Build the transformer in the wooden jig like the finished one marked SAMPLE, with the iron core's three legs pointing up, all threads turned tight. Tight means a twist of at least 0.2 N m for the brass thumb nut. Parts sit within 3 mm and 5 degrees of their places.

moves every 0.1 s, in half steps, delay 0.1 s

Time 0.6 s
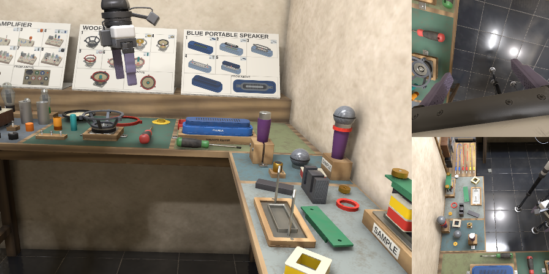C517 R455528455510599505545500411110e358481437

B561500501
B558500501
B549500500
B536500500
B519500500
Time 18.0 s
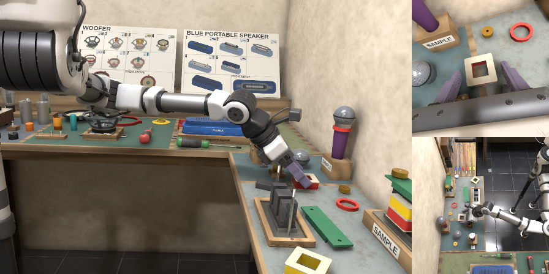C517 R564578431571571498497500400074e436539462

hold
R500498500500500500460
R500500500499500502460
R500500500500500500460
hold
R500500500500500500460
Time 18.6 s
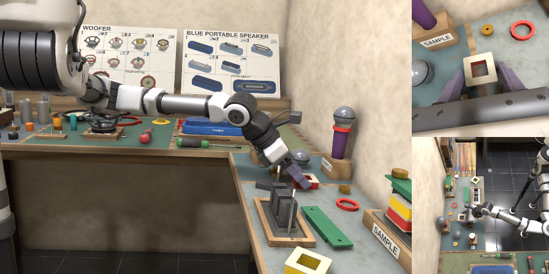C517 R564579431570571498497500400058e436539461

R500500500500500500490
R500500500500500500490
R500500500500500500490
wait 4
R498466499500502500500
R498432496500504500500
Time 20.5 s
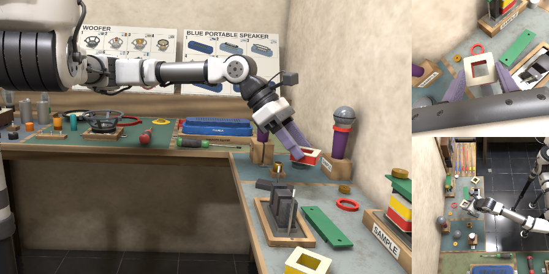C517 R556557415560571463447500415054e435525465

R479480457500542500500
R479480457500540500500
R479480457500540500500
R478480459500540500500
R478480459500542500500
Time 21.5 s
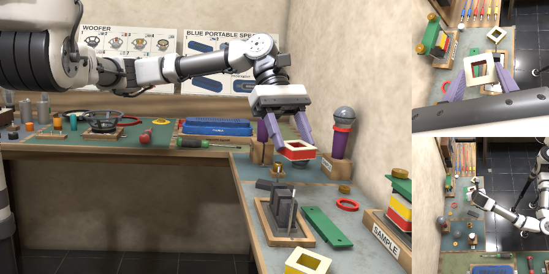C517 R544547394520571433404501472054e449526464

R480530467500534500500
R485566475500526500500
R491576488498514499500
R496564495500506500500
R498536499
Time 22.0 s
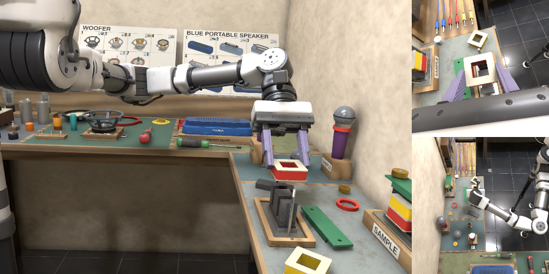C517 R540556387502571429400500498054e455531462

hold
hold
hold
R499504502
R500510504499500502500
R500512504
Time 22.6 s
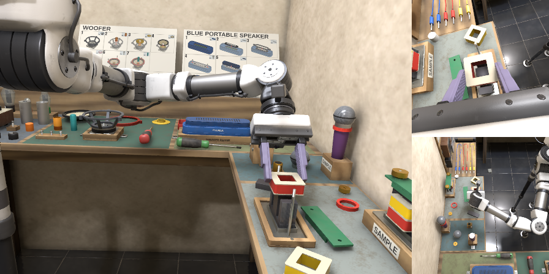C517 R540561387501571430400500498054e455534461

R499510502
R500510500
R500510500
hold
hold
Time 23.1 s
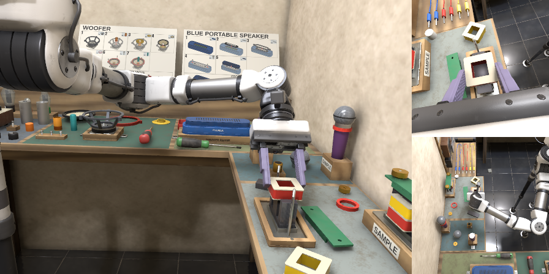C517 R539564387501571429400499498054e454535461

hold
R500514500
R500528500
R500536500
R500534500
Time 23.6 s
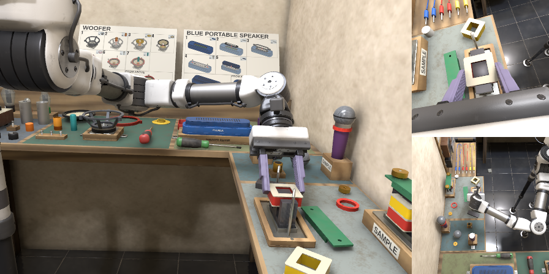C517 R540568387501571429400499498054e454537461

R500530500
R499524502
R500512500
hold
R500502500
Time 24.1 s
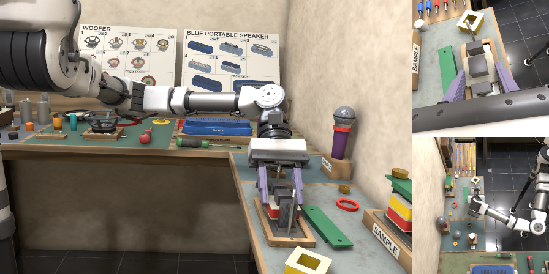C517 R539573387501571429400500498054e453540460

hold
hold
R500502500500500500512
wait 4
R498500499
hold
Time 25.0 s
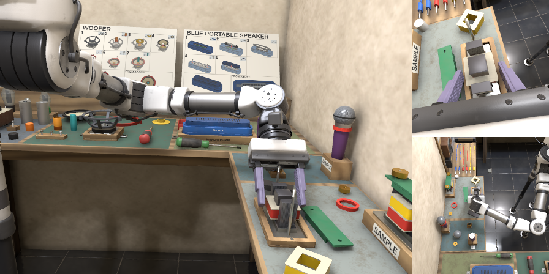C517 R540574387501571429400500498066e453540460

hold
hold
R500470504502498501500
R500444507504494500508
R500438493512484500500
R500456472515474502500
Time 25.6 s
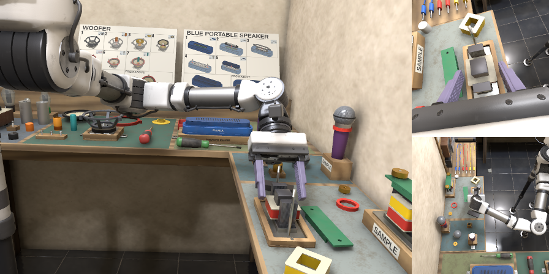C517 R539568388502572430400499496066e453537461

R501470459515468502500
R501478454514466504500
R500482452511464502500
R500484449508464502500
R500484449503462502500
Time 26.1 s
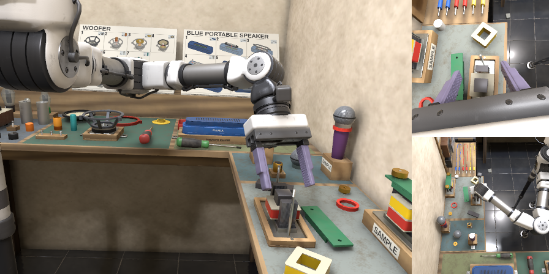C517 R539561379518580443405500470074e454525464

R500484449500462500500
R499484451495464497500
R499484451491464495500
R499486453489466491500
R499490453488466488500
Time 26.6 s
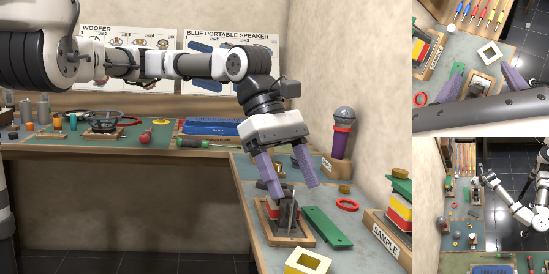C517 R539557366536579451419500441074e459518464

R500496456485468486500
R499508458485468486500
R501534463487472486500
R504560470489478487500
R501568482492486491500
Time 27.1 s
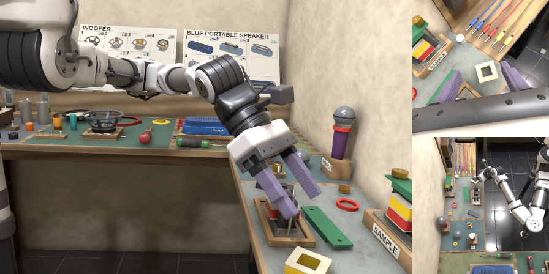C517 R539558355557569455438500421074e462528461

R497560494497494494500
R498536499
hold
R500502500500500500500
hold
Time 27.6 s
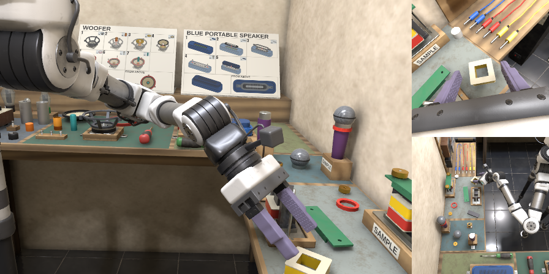C517 R539570353563564457443500418074e458542458

hold
R510514494
R519530490
R519538490
R515536495
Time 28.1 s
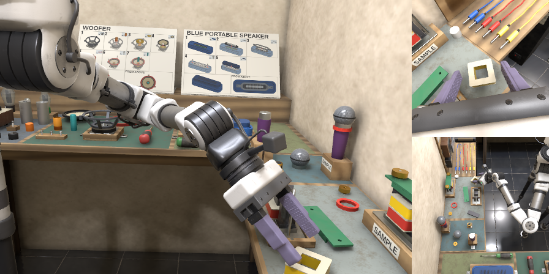C517 R541573352563564457443500418074e460544456

R506532497
R504526498e499506497
R500516500
hold
R500502500
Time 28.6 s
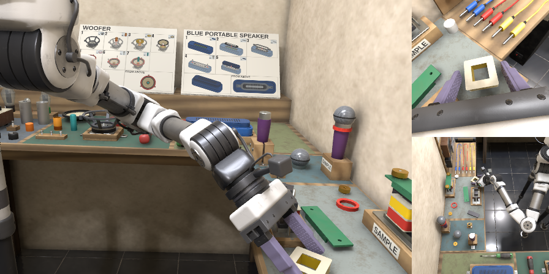C517 R543580351563564457443500418074e460547455

R500500500500500500460
R500500500500500500460
R500500500500500500460
hold
hold
R500500500500500500460
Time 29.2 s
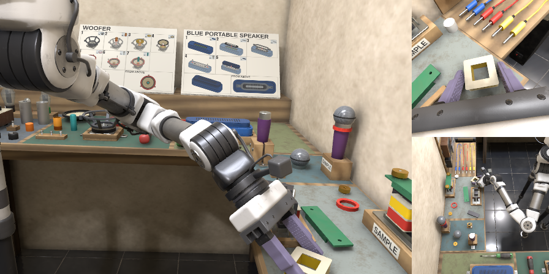C517 R543580351563564457443500418056e460548455

R500500500500500500490
R500500500500500500490
R500500500500500500490
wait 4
R500468500
R499434502
R500404504500504500500
R500396512500510500500
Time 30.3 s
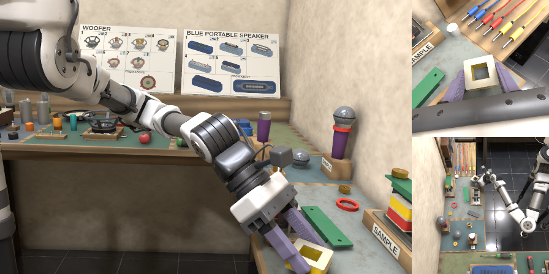C517 R543574351563564457443500418054e461545456

R500402523500520500500
R498418536500530500500
R497446545500536500500
R497470549498538499500
R499488550498538499500
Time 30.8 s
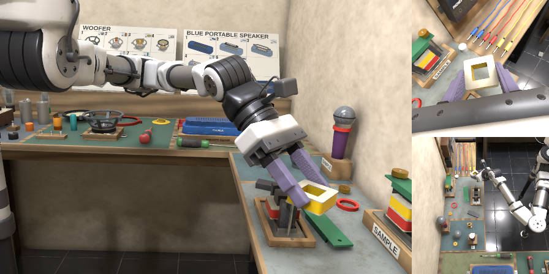C517 R542553357553565446428500430054e458522463

R498494552500538500500
R497494549500538500500
R494494550500538500500
R494496550500540500500
R494496550500540500500
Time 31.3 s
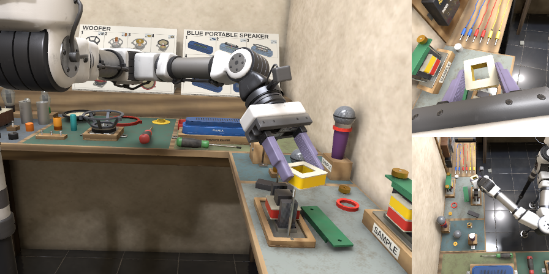C517 R541550370532565431410500457054e449521465

R494496550500540500500
R492502549500540500500
R493524544500536500500
R495550536500530500500
R496562523500518500500
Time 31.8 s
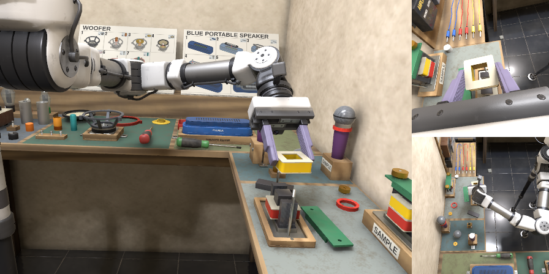C517 R540551382508564424401500490054e452528463

R499556509
R499534502
hold
hold
R500500500
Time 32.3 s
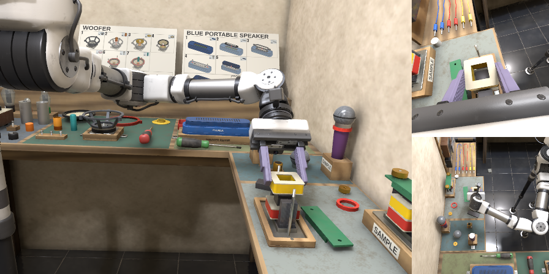C517 R539562385502564423400500498054e453533462

hold
R500502500
R502506501501500503500
R502510501
R500512500
R500510500
R500510500
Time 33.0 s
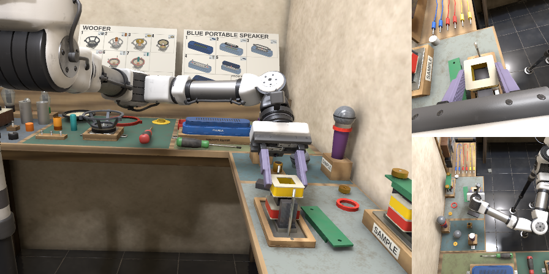C517 R540563385501564423400499498054e453534462

R500508500
hold
R500500500
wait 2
R500510500
R500520500
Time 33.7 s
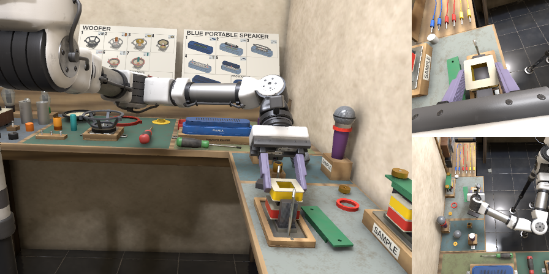C517 R540565385501564423400499498054e453535461

R500524500
R500518500
hold
hold
R500502500500500500512
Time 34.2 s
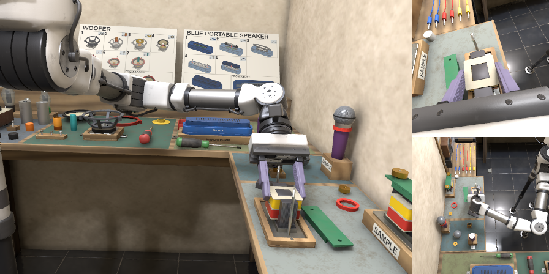C517 R540569385501564423400499498054e453537461

hold
hold
hold
hold
hold
R499472513500498500500
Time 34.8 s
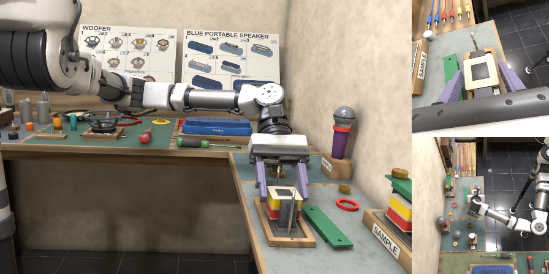C517 R540569385501564423400499498066e453537461

R498446531500496500482
R495452564500484500500
R491482587498474499500
R493504588497464498500
R495510571497462498500
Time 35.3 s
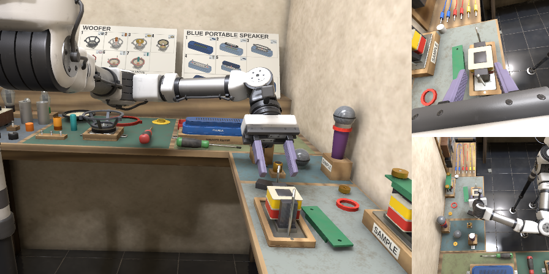C517 R538562399511563423401500485048e445534463

R500510548497460498500
R503508534498460499500
R504506528498460499500
R504504528498460499500
R503504527497460498500
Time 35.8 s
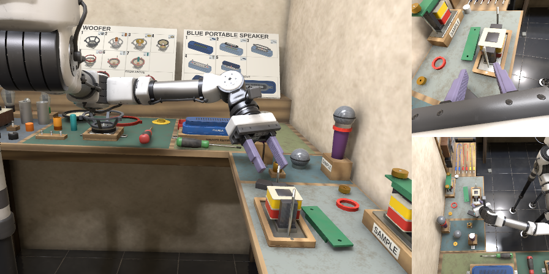C517 R539564410538561431412500452048e428536462

R503504527497460498500
R503504527497460498500
R503504527499460497500e455484494
R503504527499460497500e456480495
R502504529498462496500
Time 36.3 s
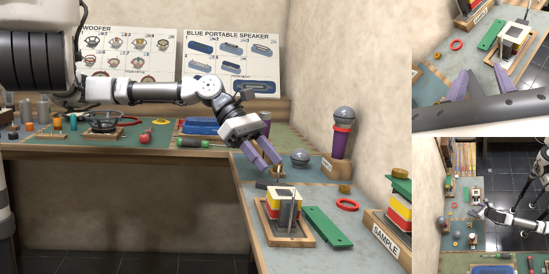C517 R540565416561559447434500425048e415536460

R502504529497462498500
R500506528498462499500
R500516521499472497500
R499526513499482497500
R500522507500490500500
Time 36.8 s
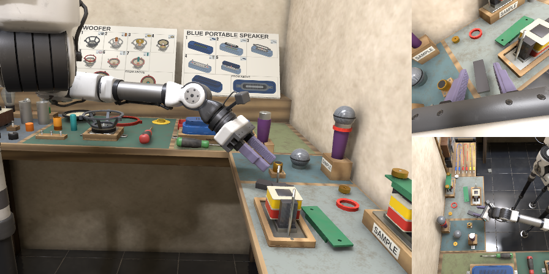C517 R540568423575557466459500409048e407532459

hold
hold
R500500500
hold
R508508498
R522522494
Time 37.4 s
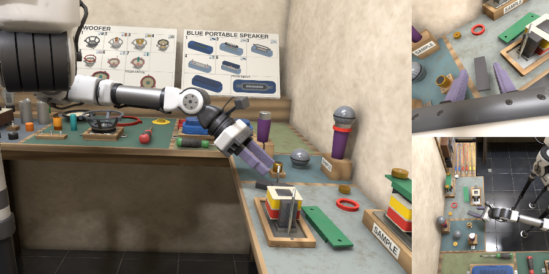C517 R540570423576557469462500408048e406533458

R530534492499502502500
R526538495
R516534496
R508532498
R503524499
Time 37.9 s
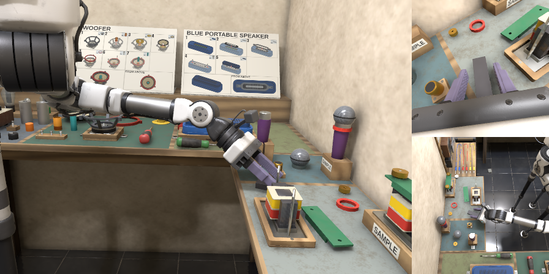C517 R546578422575558468461499408048e412537459

R500514500
R500502500
hold
R500500500500500500460
R500500500500500500460
R500500500500500500460
hold
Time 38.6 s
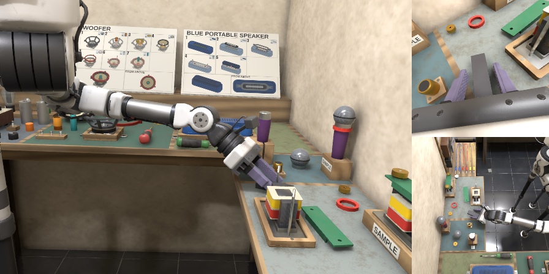C517 R546580422575558468461499408048e413539458

R500500500500500500462
hold
hold
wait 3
R500466500
R501430498
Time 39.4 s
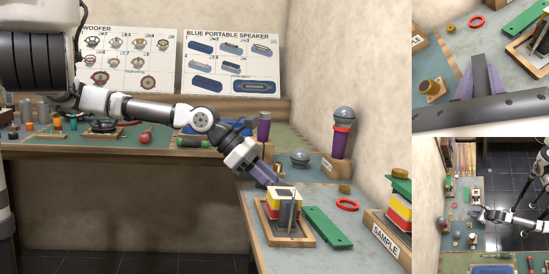C517 R546580422575558468461499408028e413539458

R500398496500504500500
R500390488500510500500
R498400476501522498500
R495420460499534497500
R495450453498540499500
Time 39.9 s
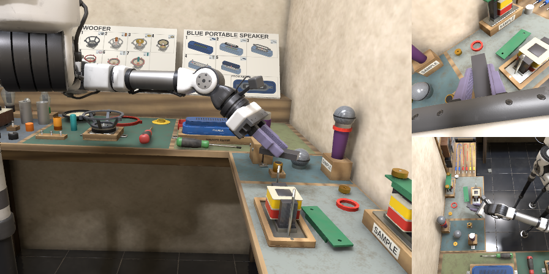C517 R546557418571558461452500412028e415527462

R496474451498540499500
R496490451500540500500
R494496450501540498500
R493496452501542498500
R492496454498542499500
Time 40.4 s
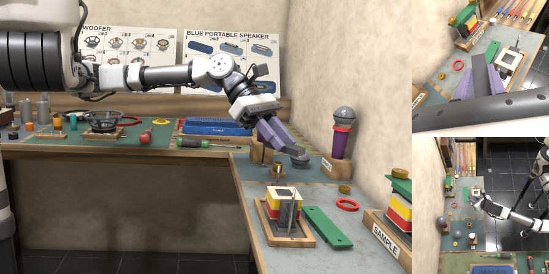C517 R544551406553558438424500435028e424529463

R492494454500540500500
R490496453500540500500
R490494453500540500500
R491494456500540500500
R491496456500540500500
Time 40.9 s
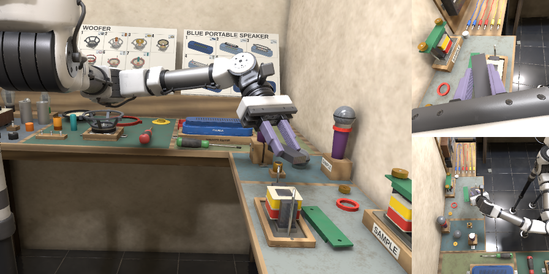C517 R542550394528558423406500466028e437533464

R491500456500540500500
R491522460500538500500
R494544466500532500500
R496558479498518499500
R498554492500508500500
